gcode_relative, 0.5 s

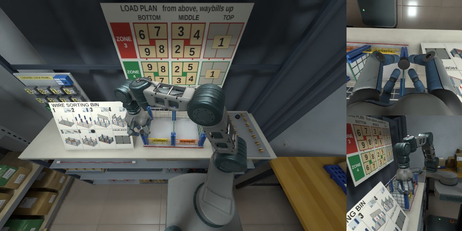R 360 343 1023, 0 0 -100, 67 74 0, 38, tips 0 -29 158, 28 0 157, 0 28 157, -28 0 157. Base. Camera 18 165 1552, 65 1 -76, 2 -100 0

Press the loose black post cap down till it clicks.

G91 G1 X-0.1 Y0.1 Z-12.6 A0.0 B0.0 C0.0 S26.9
M100 (thumb) 0.0 7.9 -0.1
M100 (index) -6.1 0.0 -0.3
M100 (middle) 0.0 -6.2 -0.3
M100 (ring) 8.0 0.0 -0.6
